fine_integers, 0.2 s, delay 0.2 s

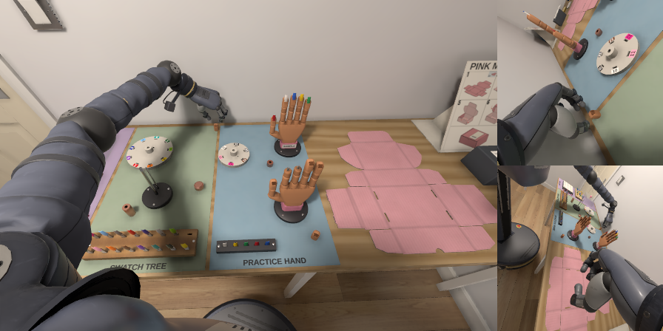R 441 -409 277, 0 0 -100, 8 100 0, 14, tips 17 26 106, 17 67 108, 6 43 74, -10 40 66, -21 39 60. L 695 361 60, 30 6 -95, -21 98 0, 27, tips 15 -26 124, 24 -68 125, 6 -68 125, -10 -40 66, -21 -39 60. Base. Head 19 50. Camera 123 25 552, 61 21 -77, 32 -95 0
44084,-40925,27664,1327,31382,-39,1392,1684,2639,10589,1743,6727,10780,649,4336,7383,-968,4011,6574,-2105,3894,5981,69539,36075,6047,-2965,28131,398,2729,1457,-2588,12441,2359,-6836,12541,629,-6799,12522,-1012,-3976,6634,-2112,-3909,5993,0,0,0,3302,8722

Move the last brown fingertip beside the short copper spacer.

44035,-40961,27639,1328,31385,-34,1411,1611,2651,10576,1700,6672,10779,649,4421,7309,-972,4018,6572,-2081,3885,5986,69540,36102,5233,-2977,28114,443,2726,1468,-2609,12444,2353,-6855,12538,626,-6789,12518,-1016,-3979,6651,-2073,-3913,5993,-8,0,0,3290,8725
